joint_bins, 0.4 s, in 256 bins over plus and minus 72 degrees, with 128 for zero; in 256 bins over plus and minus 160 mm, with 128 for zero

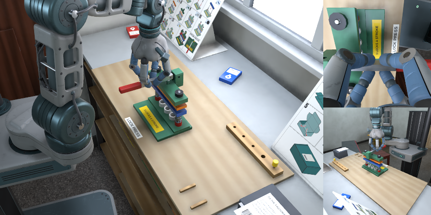R joints 53 -86 3 110 -2 68 -110, 425 46 189, -3 -1 -100, -82 58 2, 18, tips 0 -18 157, 18 0 156, 0 19 157, -19 0 157. Torso joints 538. Base. Camera 217 -793 826, 21 72 -66, 96 -29 -2

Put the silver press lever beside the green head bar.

127 131 130 125 128 128 127 5 128 128 128 128 128 128 128 128 128 128 128 128 128 128 128 128
